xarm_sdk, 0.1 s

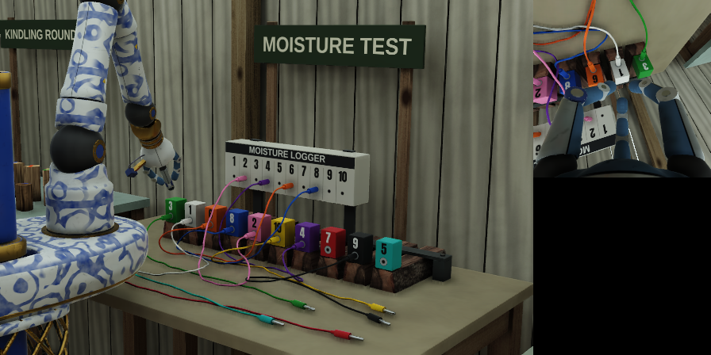R 475 180 980, 57 24 -78, 39 76 52, 23, tips 0 -19 147, 17 10 147, -17 10 147. Base. Camera -921 -1345 1364, 75 64 -18, 65 -76 1
arm.set_servo_cartesian([475.1, 179.5, 980.0, 146.5, 19.9, 140.1])
arm.set_gripper_position(136)
arm.move_thumb(0.0, -18.7, 146.9)
arm.move_index(17.1, 10.2, 147.0)
arm.move_middle(-16.7, 9.9, 147.0)
base.move(0.0, 0.0, 0.0)

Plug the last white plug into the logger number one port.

arm.set_servo_cartesian([452.2, 208.1, 964.4, 153.3, 18.9, 149.9])
arm.set_gripper_position(134)
arm.move_thumb(0.0, -19.5, 146.8)
arm.move_index(17.7, 10.8, 147.0)
arm.move_middle(-17.3, 10.3, 147.1)
base.move(0.2, 0.0, 0.0)
